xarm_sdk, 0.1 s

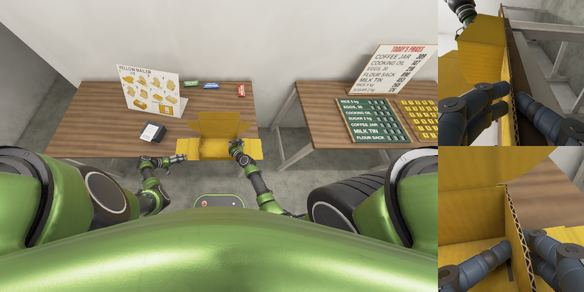R 520 -121 27, 82 -17 -54, -14 -99 10, 0, tips 0 -6 141, 12 7 145, -12 8 143. L 405 230 2, 29 -95 -10, 0 11 -99, 3, tips 0 11 146, 12 -9 148, -12 -9 147. Base. Head 0 66. Camera 86 2 910, 41 0 -91, 0 -100 0
right.set_servo_cartesian([519.8, -120.8, 27.5, 169.5, -56.7, 0.7])
right.set_gripper_position(0)
right.move_thumb(0.0, -5.9, 140.6)
right.move_index(11.5, 6.9, 145.3)
right.move_middle(-11.5, 8.0, 143.4)
left.set_servo_cartesian([405.5, 229.9, 1.7, -95.9, 1.6, -162.9])
left.set_gripper_position(22)
left.move_thumb(0.0, 11.4, 146.2)
left.move_index(11.5, -9.1, 147.5)
left.move_middle(-11.5, -8.7, 147.4)
base.move(0.0, 0.0, 0.0)
head.move(0.0, 66.0)

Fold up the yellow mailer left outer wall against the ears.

right.set_servo_cartesian([515.9, -119.4, 14.0, 169.7, -56.8, 0.8])
right.move_thumb(0.0, 12.8, 129.9)
right.move_index(11.5, -13.9, 135.0)
right.move_middle(-11.5, -7.2, 136.1)
left.set_servo_cartesian([408.0, 229.8, 1.4, -96.0, 1.7, -162.7])
left.set_gripper_position(0)
left.move_thumb(0.0, 1.4, 141.2)
left.move_index(11.5, -1.1, 143.5)
left.move_middle(-11.5, -0.7, 143.4)
base.move(0.1, -0.1, 0.0)
